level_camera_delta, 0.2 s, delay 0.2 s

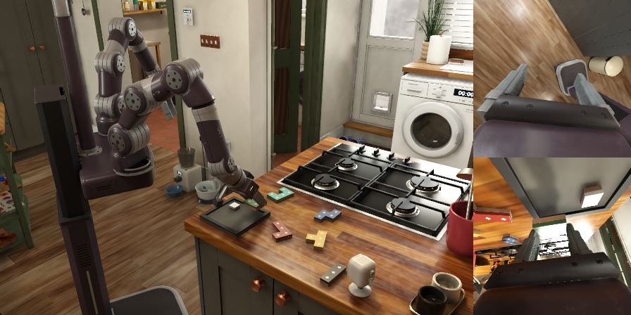R 38 687 1172, 44 78 45, -72 1 69, 54. L -326 614 1849, 33 93 -12, -3 -12 -99, 94. Base. Camera 754, -1 42 91, 100 3 0

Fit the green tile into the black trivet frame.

R487506495500500500490 L500500500500500500500 B500500500
